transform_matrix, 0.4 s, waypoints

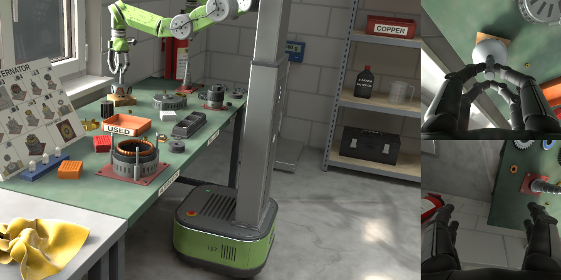R 400 -416 242, 0 0 -100, -23 97 0, 126, tips 18 -74 147, 18 74 147, -18 74 147, -18 -74 147. L 510 163 145, 0 1 -100, -87 49 0, 9, tips 18 10 145, 18 -14 146, -18 -5 145, -18 4 145. Base. Camera -436 1939 614, 26 -90 -36, -95 -30 8
right matrix: -0.974 -0.226 0.001 0.400 -0.226 0.974 0.001 -0.416 -0.002 0.000 -1.000 0.242; gripper: 0.126; thumb: 0.018 -0.074 0.147; index: 0.018 0.074 0.147; middle: -0.018 0.074 0.147; ring: -0.018 -0.074 0.147
left matrix: -0.495 -0.869 0.001 0.510 -0.869 0.495 0.008 0.163 -0.007 0.003 -1.000 0.145; gripper: 0.009; thumb: 0.018 0.010 0.145; index: 0.018 -0.014 0.146; middle: -0.018 -0.005 0.145; ring: -0.018 0.004 0.145
base: 0.000 0.000 0.000

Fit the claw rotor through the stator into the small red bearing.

right matrix: -0.974 -0.226 0.002 0.399 -0.226 0.974 0.001 -0.416 -0.003 0.001 -1.000 0.243
left matrix: -0.495 -0.869 -0.006 0.509 -0.869 0.495 -0.018 0.166 0.019 -0.003 -1.000 0.165; gripper: 0.000; thumb: 0.018 -0.018 0.128; index: 0.018 0.027 0.118; middle: -0.018 0.033 0.115; ring: -0.018 -0.034 0.115
